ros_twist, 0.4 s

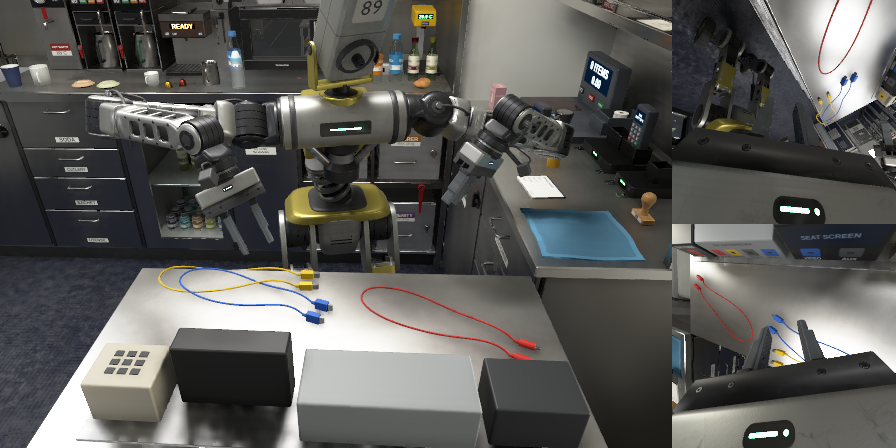R 432 -211 183, 40 37 -84, 22 -93 -31, 37. L 286 203 159, 1 -51 -86, 57 -71 42, 27. Base. Camera 1204 -165 676, -85 11 -52, 13 99 -1

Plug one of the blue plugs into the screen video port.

right_twist: {linear: {x: 0.050, y: -0.120, z: -0.088}, angular: {x: 0.22, y: -0.21, z: 0.02}}
right_gripper: {position: 0.037}
left_twist: {linear: {x: 0.098, y: -0.212, z: -0.096}, angular: {x: 0.19, y: 0.03, z: 0.38}}
left_gripper: {position: 0.027}
cmd_vel: {linear: {x: 0.000, y: 0.000}, angular: {z: 0.000}}
